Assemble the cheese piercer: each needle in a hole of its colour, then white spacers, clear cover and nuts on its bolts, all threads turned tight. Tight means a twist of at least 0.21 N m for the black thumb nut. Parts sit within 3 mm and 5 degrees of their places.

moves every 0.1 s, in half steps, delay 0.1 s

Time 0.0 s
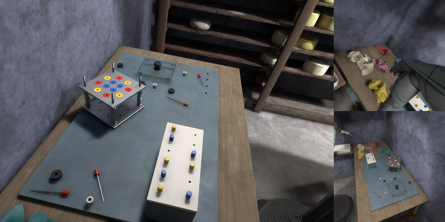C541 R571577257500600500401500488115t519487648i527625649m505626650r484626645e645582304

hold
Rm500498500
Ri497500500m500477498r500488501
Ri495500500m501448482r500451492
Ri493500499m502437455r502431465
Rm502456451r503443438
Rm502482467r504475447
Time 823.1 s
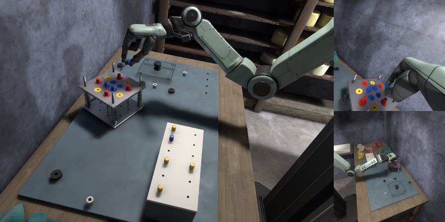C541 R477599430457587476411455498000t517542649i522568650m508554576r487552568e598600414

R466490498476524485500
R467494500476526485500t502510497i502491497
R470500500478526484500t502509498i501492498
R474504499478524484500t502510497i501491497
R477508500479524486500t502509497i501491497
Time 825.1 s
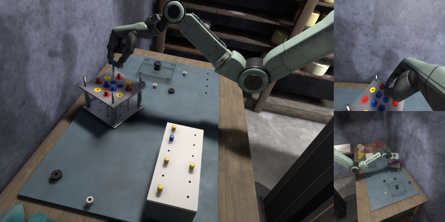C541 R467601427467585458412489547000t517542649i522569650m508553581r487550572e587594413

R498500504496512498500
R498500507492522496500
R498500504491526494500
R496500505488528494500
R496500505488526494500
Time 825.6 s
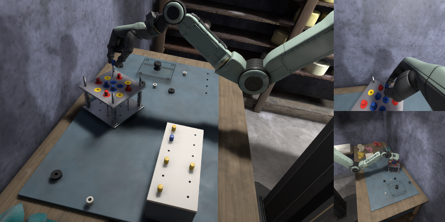C541 R466601429463583458421495561000t517542649i522569650m508553581r487550572e587594412

R496500505491522494500t501507498i501493498
R497500502496514498500t501506498i501494498m500500501r500500501
hold
R500498500502500499500
hold
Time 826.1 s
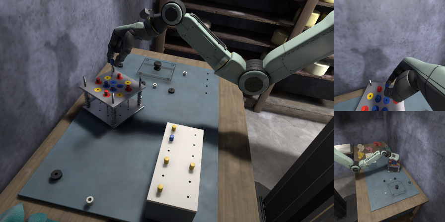C541 R466601429460582459430501571000t517542649i522568650m508553582r487550572e586594410

R500500500
hold
hold
R504506495
R506512491
R504516495
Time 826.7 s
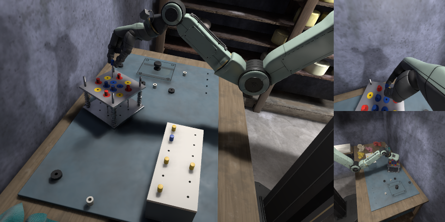C541 R466602429460582459430501571000t517542649i522568650m508553582r487550573e586594410

R502516499
R500512500
R500506500
R500504500
R500504500
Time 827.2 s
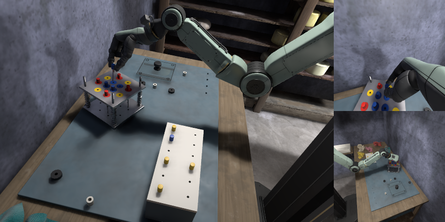C541 R466605428460582459430501571000t517542649i522568650m508553582r487550573e588595409

hold
hold
hold
R499518498500500497500
R495536496502500496500
R495544496504500495500
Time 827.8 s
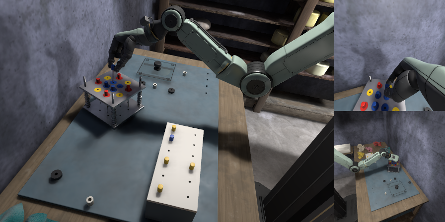C541 R466607428461583459430502571000t517542649i522568650m508553582r487550573e588596409

R496546498502500493500
R499538498502500496500
R499524498
R500512500
hold
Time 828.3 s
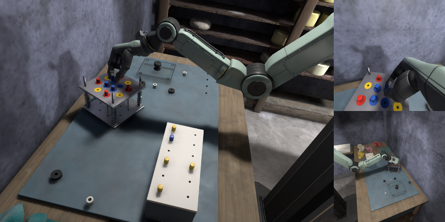C541 R465618428464585461430503571000t517542649i522568650m508553582r487550573e589596408

hold
hold
Rt500503499i500497499
Rt500501500i500501500
Rt500499500
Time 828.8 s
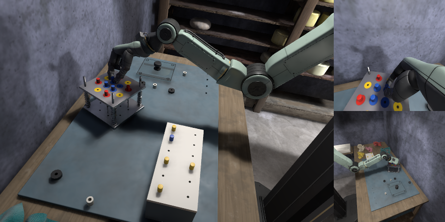C541 R465618428464585461430503571000t517541649i522568650m508553582r487550573e589596408

hold
Rt500499500i500501500
Rt500499500
Rt500495500i499505500
Rt502494500i499505500m500500503r500499503
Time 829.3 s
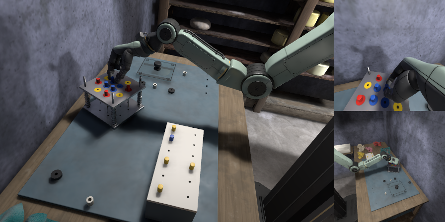C541 R465618428464585461430503571003t517540649i522570650m508553582r487550573e589596408

Rt503495500r500498505
Rt502500500r500499505
Rm500500503r500500504
Rr500500502
Rm500500503
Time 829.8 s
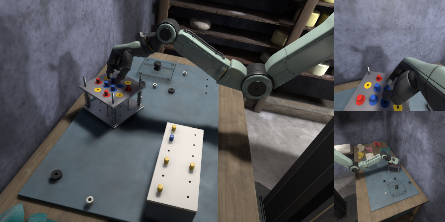C541 R465618428464585461430503571009t519536649i521575650m508553586r487549579e589596408

Rt500501500
R500490500m500500502
R500474500
R504460492502498499500
R513454480508494497500
R525454464512490496500
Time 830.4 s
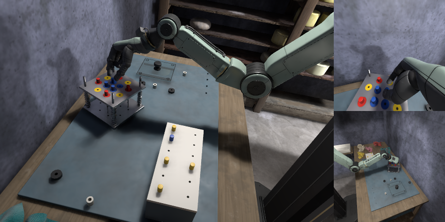C541 R466613427465585461429503571008t519537649i521575650m508553589r487549579e588596408

R542460443515486494500
R555468426517484492500
R558476421517484492500
R559484418515484494500
R560490417515484494500
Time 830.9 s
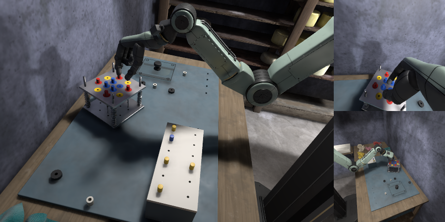C541 R478603412473592471421496562008t519537649i521575650m508553589r487549579e592599401

R560494417514484492500
R560496417514486492500
R560500417516486491500
R562504416516484491500
R562506416515484494500
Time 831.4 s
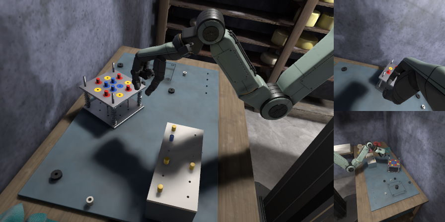C541 R496601390481597482414493550008t519537649i521575650m508553589r487549579e601604390

R560508417515484494500
R559514418516484491500
R555518421517484490500
R546522435517484492500
R530522457512488493500
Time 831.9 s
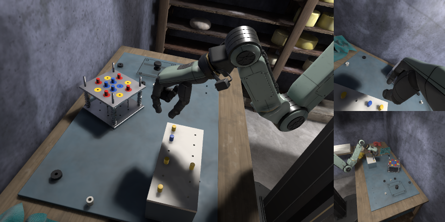C541 R513604368489599496407491535008t519537649i521575650m508553589r487549579e610608382

R516518478506492495500
hold
R500502500
R500500500500500500500
hold
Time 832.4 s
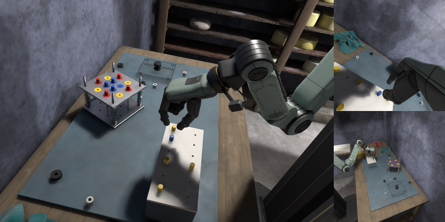C541 R517608362492600502404492528008t519537649i521575650m508553589r487549579e613609380

hold
R500520500t500498500i499502500
R500540500
R501546502
R501542502
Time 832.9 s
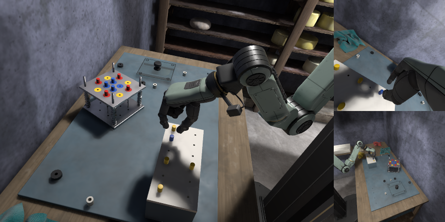C541 R517612362492600502404492528010t519535649i521577650m508553589r487549579e616610381

R500534500
R500524500
hold
hold
R500500500
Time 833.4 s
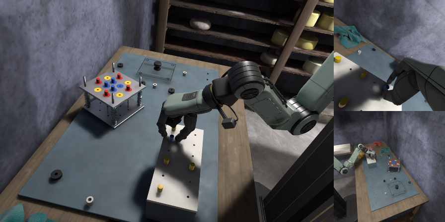C541 R517620362492600502404492528011t519535649i520577650m508553589r487549579e621611383

hold
Rt500503500i500497500
Rt501506500i501494500
Rt500506500i501494500
Rt500506500i501494500
Rt500505500i501494500
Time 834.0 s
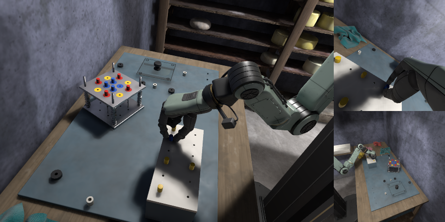C541 R517620362492600502404492528003t520540649i521571650m508553589r487549579e621611383

Rt500502499i500498499
Rt501505498i501495498m500499499r500500499
Rt501509497i501492497m500499496r500500496
R500496500t501511497i501490497
R500480500m500500496r500500496
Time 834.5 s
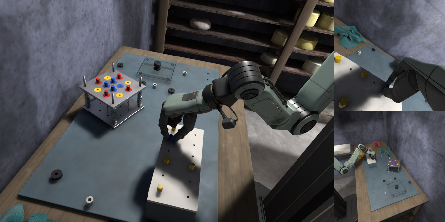C541 R517620362492600502404492528000t520542649i522569650m508552587r487549577e621611383

R500460500m500500496r500500497
R500442500m500500496r500500497
R500434500m500500496r500501497
R498436501
R495440506502496499500m500500496r500501497
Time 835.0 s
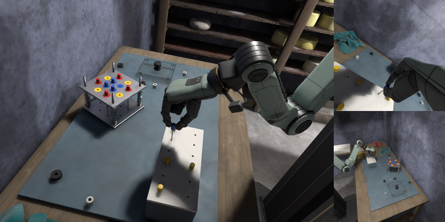C541 R517607362492600502404492528000t519542649i522569650m508552580r487549571e614609380

R482446523500490500500
R467456542499486498500m500501497r500501497
R454468562499484498500
R445478574500482500500
R440486580500482500500
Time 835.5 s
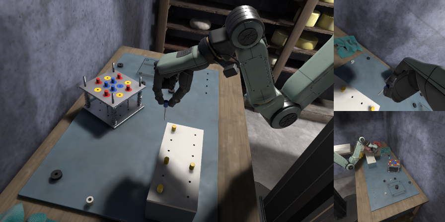C541 R509595373492600501402492517000t519542649i522569650m508553576r487551568e601604382

R440490580500484500500
R440496580500484500500
R440502580498484501500
R440506580500484503500
R440510580500484503500
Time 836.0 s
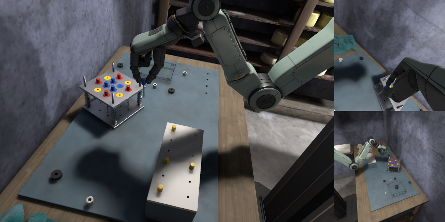C541 R492593395493600499400493501000t519542649i522569650m508554576r487551568e589598394

R442512579500484503500
R442516579501484502500
R444520575500482500500
R448524567498482501500
R462526549500486503500
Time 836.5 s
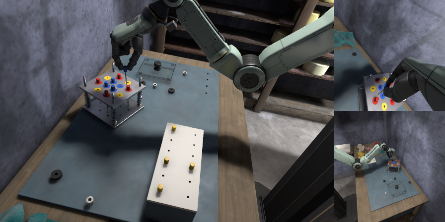C541 R476598416494600497402494484000t519542649i522569650m508554576r487551568e579589408

R477526530501490502500
R491516512501494502500
hold
hold
hold
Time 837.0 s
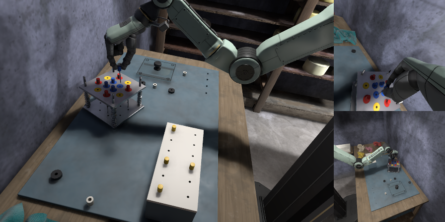C541 R471602422493600497403493477000t519542649i522569650m508554576r487551568e576585413

hold
R496504495
R494508492
hold
R499504498
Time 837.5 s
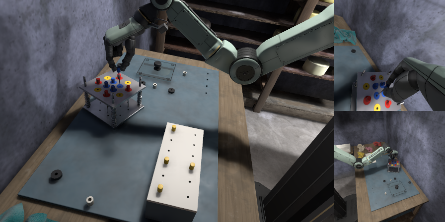C541 R470603421493600497403493477000t519542649i522569650m508554576r487551568e576586412

R500504500
R502506499
R502508499
R500508500
R500506500
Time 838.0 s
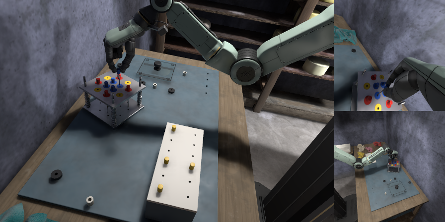C541 R471604421493600497403493477000t519542649i522569650m508554576r487551568e577586412

R500506500
hold
hold
hold
R503516500498500501500
R505536504496500505500
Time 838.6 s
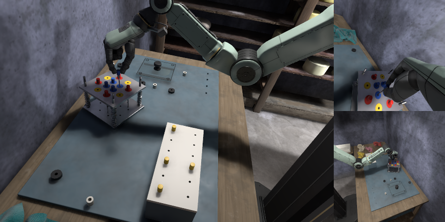C541 R470605421493600497403493477000t519542649i522569650m508554576r487551568e577587412

R505546504496500505500
R504546502496500505500
R501536502
R501524502
R500512500
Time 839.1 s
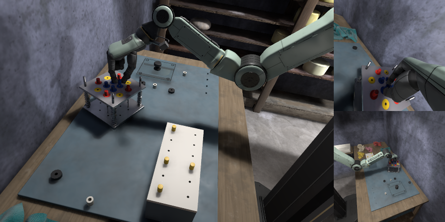C541 R471616422490599494403489477000t519542649i522569650m508554576r487551568e582591412

hold
hold
hold
hold
hold
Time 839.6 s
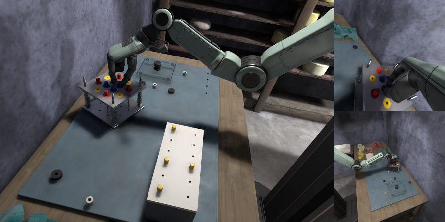C541 R471618422490599494403489477000t519542649i522569650m508554576r487551568e583591412

R499498498
hold
hold
Rt502508498i501493498r500501500
Rt500503499i500498499
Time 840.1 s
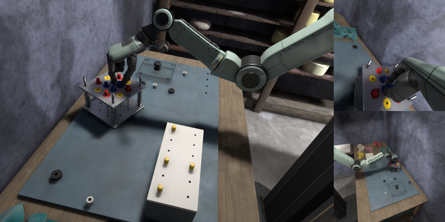C541 R471618422490599494403489477000t519542649i522569650m508554576r487551568e583591411

Rt500499500i500501500r500499500
Rr500499500
Rt500499500i500501500
Ri500501500
Rt500497500i499503500
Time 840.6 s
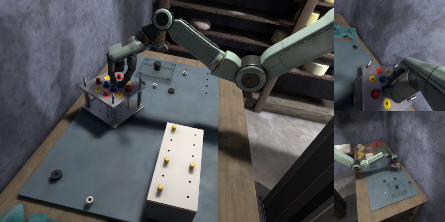C541 R471618422490599494403489477003t519540649i521571650m508554576r487551567e583591411

Rt500495500i499505500m500500502r500499503
Rt500497500m500497505r500499506
Rm500499508r500500508
Rm500500505r500499507
Rm500500503r500499506
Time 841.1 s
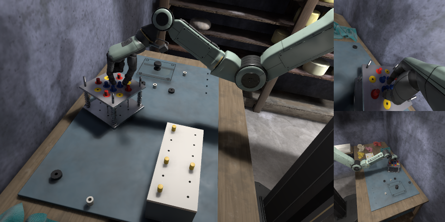C541 R471618422490599494403488477008t519536649i521576650m509551582r487550573e583591411

Rm499500503
hold
R500496500m500500503
R500482500m500500503
R500468497
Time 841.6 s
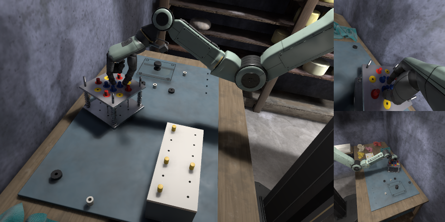C541 R471617422490599494403489477009t519536649i521576650m508552587r487549579e583591411

R506460485500498500500m500501502
R512458469500494500500
R519462443502492499500
R528468421502490499500
R533476408502490499500
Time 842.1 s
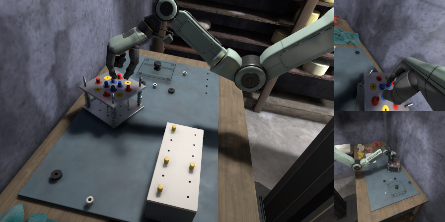C541 R474607415489599495404488474009t519536649i521576650m508552589r487549579e582591409

R533480405499490498500
R533486405499492498500
R532490406500492497500
R533494405500490497500
R533496405500492500500
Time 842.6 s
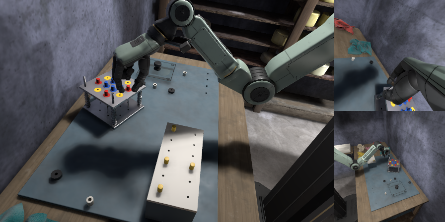C541 R483602389491599495407489465009t519536649i521576650m508552589r487549579e586596398

R533498405500492500500
R533498405500492497500
R533502405500492497500
R533502405499492498500
R533504405500490500500
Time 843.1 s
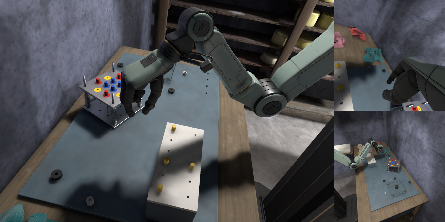C541 R493601362492600495410490458009t519536649i521576650m508552589r487549579e591599387

R535506406500490500500
R533506405499492498500
R532508406499492498500
R531514409502490499500
R530518417502490499500
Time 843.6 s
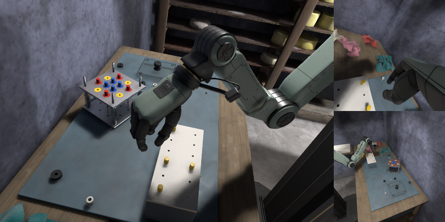C541 R503603335493600495413491451009t519536649i521576650m508552589r487549579e596601377

R521520439500492500500
R514518462499494498500
R506512485499496498500
hold
R500500500
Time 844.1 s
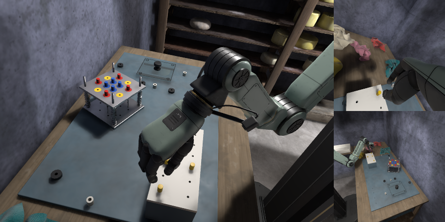C541 R508608321494600495417493445009t519536649i521576650m508552589r487549579e599602372

hold
hold
hold
R501520502t501499500i500501500
R501540502
